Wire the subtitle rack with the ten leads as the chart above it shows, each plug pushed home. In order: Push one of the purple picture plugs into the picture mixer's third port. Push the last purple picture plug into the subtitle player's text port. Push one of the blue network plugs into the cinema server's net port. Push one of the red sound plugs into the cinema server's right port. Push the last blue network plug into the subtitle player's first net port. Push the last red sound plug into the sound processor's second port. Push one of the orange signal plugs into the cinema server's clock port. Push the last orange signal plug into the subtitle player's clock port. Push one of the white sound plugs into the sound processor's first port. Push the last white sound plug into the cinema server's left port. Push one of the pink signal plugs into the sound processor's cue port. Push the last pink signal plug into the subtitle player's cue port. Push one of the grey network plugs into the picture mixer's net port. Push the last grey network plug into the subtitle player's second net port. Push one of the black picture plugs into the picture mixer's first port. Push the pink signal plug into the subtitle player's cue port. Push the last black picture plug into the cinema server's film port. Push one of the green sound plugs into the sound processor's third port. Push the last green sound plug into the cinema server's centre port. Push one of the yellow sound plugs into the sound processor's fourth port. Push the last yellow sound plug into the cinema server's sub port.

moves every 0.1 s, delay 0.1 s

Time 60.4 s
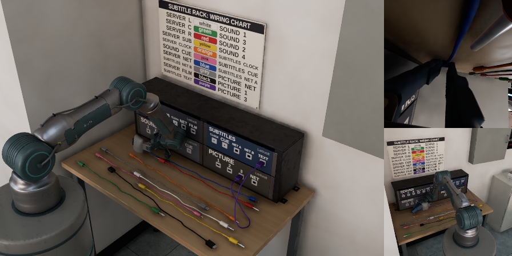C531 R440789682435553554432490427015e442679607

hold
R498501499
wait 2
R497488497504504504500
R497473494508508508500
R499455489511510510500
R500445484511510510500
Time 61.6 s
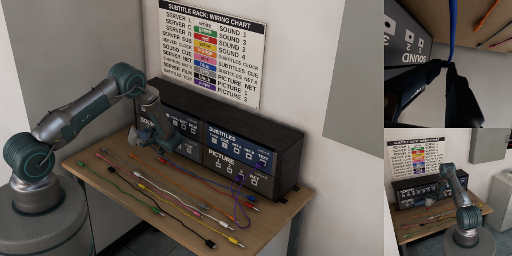C531 R440763675441529575420490441015e444660597

R503442479511510507500
R503442479511510507500
R503442479510509506500
R503442479509509505500
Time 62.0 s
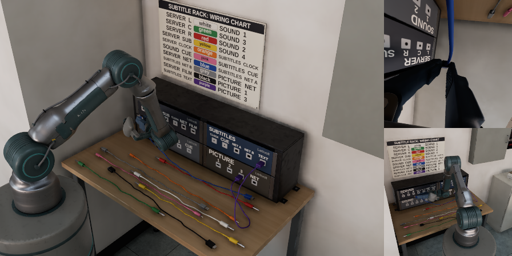C531 R442737666452510587412490453015e441641585

R504443479508509504500
R504443478508509504500
R504444477508509503500
R505444477507510502500
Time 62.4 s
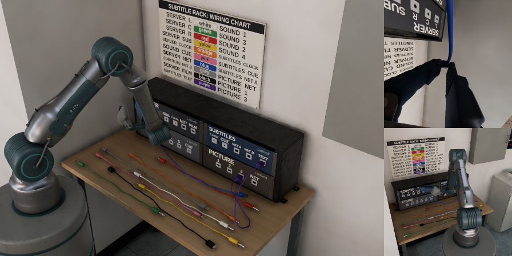C531 R445714658465498593407489465015e434626574

R505444477506510502500
R505444477505509502500
R506445476505509501500
R507445476504509500500
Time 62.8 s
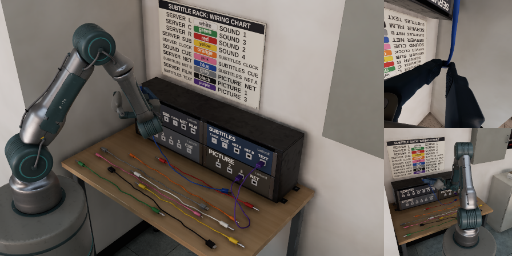C531 R447692648478491597403489477015e421612562

R507445475503510500500
R506446475502510501500
R507446474502510501500
R509447474501509500500
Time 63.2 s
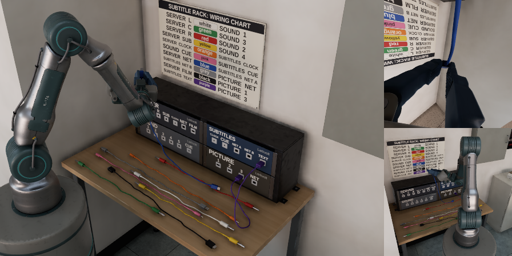C531 R451671638492488599401489490015e402601549

R511448472500509499500
R513455471499509500500
R518481476498509500500
R522512484497509500500
